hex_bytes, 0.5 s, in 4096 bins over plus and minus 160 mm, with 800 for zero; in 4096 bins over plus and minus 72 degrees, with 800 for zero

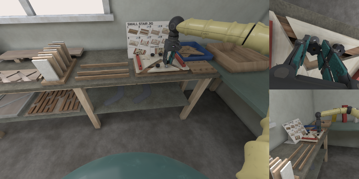R 240 402 702, 0 100 1, -99 0 -12, 30. Base. Head -2 45. Camera 494, 0 71 71, 100 0 0

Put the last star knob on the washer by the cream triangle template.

8358008BF7FF7FF82BD15800800800800800
